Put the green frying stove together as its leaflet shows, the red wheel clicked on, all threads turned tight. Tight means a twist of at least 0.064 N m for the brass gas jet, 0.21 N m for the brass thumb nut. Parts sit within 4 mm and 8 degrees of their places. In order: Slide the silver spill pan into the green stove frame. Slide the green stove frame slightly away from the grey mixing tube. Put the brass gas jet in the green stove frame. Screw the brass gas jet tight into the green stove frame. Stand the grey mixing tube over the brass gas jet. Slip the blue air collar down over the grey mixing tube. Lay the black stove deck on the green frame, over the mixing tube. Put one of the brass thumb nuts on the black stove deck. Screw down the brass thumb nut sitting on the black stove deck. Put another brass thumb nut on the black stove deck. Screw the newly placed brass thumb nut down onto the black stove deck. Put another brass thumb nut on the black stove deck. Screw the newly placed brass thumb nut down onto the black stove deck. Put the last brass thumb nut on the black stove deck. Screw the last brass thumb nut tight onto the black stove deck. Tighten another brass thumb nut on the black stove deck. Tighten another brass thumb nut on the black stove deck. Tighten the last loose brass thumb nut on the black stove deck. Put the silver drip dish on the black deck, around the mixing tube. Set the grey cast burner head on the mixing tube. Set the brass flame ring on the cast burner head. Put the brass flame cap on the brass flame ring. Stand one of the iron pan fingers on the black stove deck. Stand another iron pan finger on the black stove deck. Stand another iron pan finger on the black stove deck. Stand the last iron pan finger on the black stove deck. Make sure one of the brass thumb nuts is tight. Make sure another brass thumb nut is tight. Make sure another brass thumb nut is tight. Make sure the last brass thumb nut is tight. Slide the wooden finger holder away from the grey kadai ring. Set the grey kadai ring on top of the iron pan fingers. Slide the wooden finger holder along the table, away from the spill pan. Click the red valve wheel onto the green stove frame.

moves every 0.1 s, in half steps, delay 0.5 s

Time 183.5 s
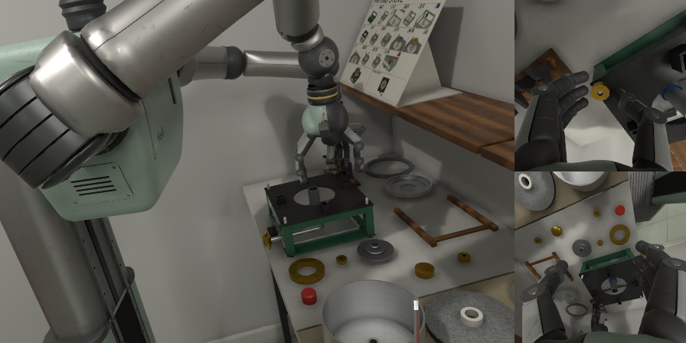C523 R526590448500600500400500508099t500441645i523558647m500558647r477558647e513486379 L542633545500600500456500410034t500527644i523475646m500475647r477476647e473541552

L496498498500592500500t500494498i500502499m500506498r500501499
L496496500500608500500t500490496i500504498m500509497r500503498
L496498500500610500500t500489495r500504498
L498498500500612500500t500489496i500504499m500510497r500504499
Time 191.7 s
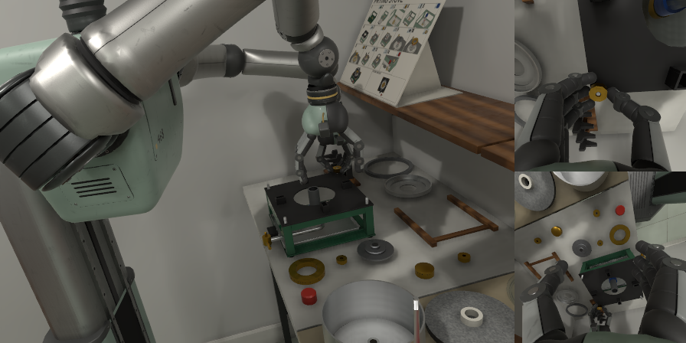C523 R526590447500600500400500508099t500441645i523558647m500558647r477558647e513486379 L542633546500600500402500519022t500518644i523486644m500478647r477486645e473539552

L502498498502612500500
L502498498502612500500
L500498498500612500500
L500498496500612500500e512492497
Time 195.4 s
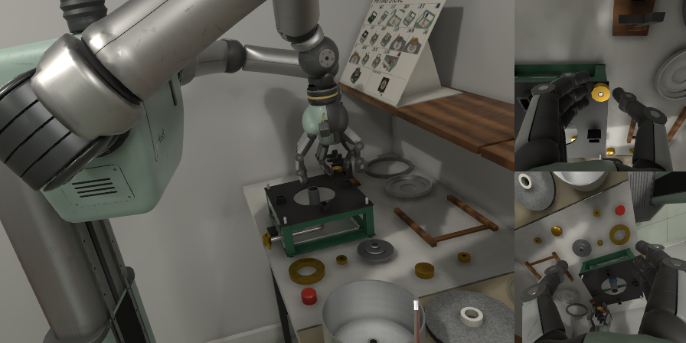C523 R526590448500600500400500508099t500441645i523558647m500558647r477558647e513486379 L542633546501600500598500521036t500528645i523476646m500474646r477476647e474536552

L498496498500388500500
L498496498500386500500
L498498498500388500500
L498498498500388500500
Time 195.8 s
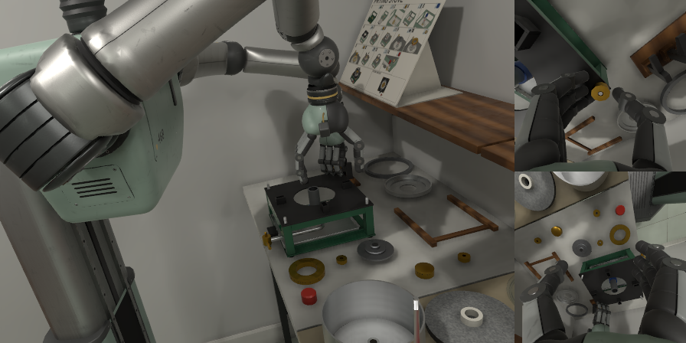C523 R526590448500600500400500508099t500441645i523558647m500558647r477558647e513486379 L543634545500600500548500588035t500527645i523475647m500475646r477475647e474538552

L498498498500386498500
L500496498500386498500
L498496498500388500500
L498498498500388500500
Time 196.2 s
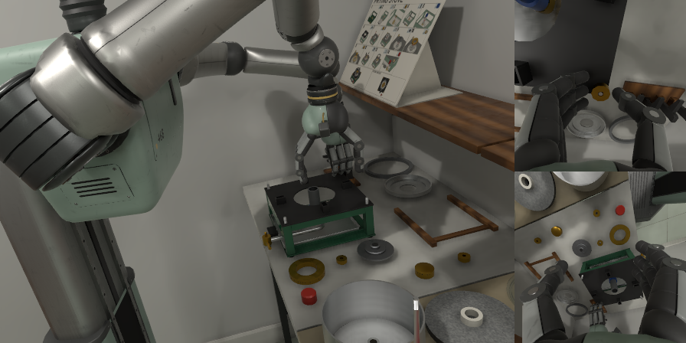C523 R526590447500600500400500508099t500441645i523558647m500558647r477558647e513486379 L543633545500600500456500590035t500527645i523475647m500475646r477475647e474539552

L498498500500388500500e502500498
L498498500498386500500
L498496498498386498500
L496498498500386500500
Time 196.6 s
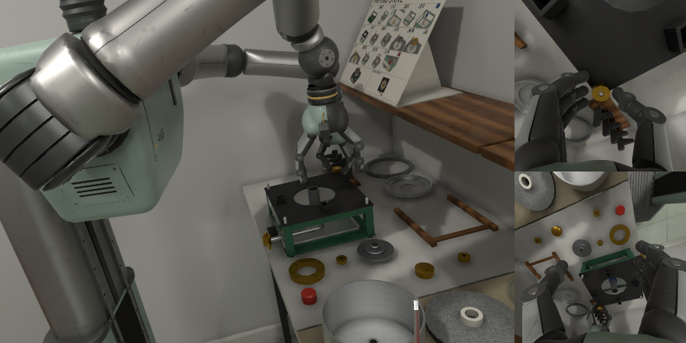C523 R526590448500600500400500508099t500441645i523558647m500558647r477558647e513486379 L543633545500600500403500524035t500527645i523475647m500475646r477475647e473540552

L496498500500396500500
L498498498500436500500
L498498496500476500500
L498496496
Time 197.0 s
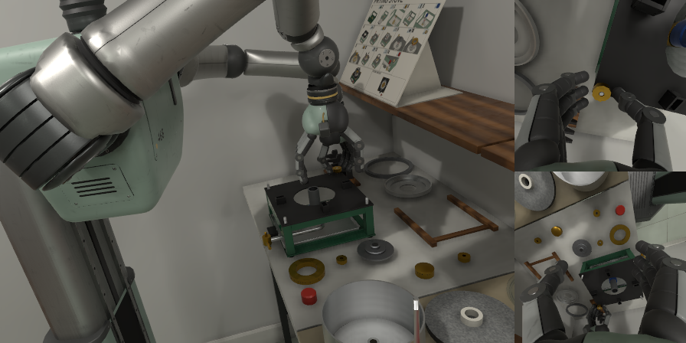C523 R526590447500600501400500508099t500441645i523558647m500558647r477558647e513486379 L543633546500600500412500452035t500527645i523475647m500475646r477475647e474540552

hold
Lt500498500i500502500m500501500r500502500
L498498496500504500500t500495500i500505500m500504500r500505500
Lt500495500m500508500
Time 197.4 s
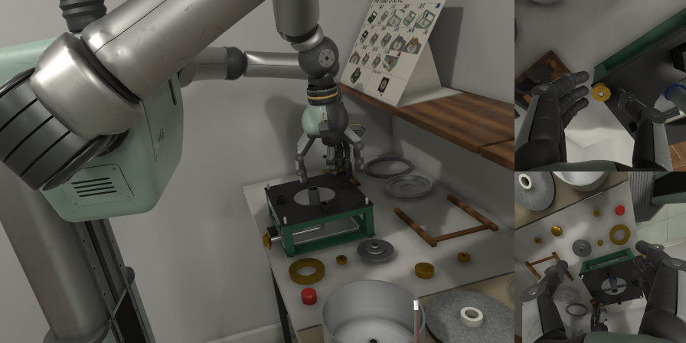C523 R526590448500600500400500508099t500441645i523558647m500558647r477558647e513486379 L543634546500600500456500410035t500527645i523475647m500475646r477475647e473541552

L496496494502504500500t500495500i500505500m500504500r500505500
L496496494502506498500t500495500i500505500m500504500r500505500
L496498496500510498500t500495500i500505500m500499500r500505500
L496498498500522500500t500498500i500501500m500502500r500501500
L496496498500556500500t500495498i500502499m500505499r500501499
